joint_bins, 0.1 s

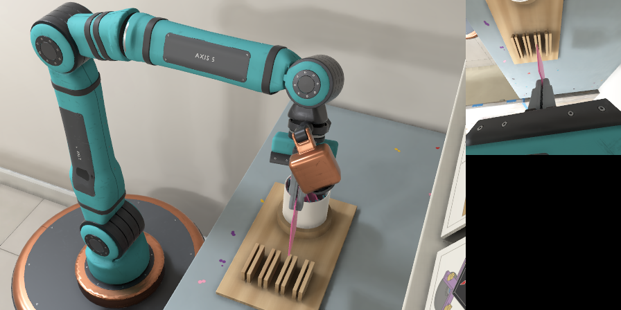R joints -21 -6 94 -24 86 78, 610 112 1096, 24 -35 -91, 84 55 0, 2. Camera 1081 -458 1869, -56 49 -67, 66 75 0

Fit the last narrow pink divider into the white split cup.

121 128 124 128 132 123 0
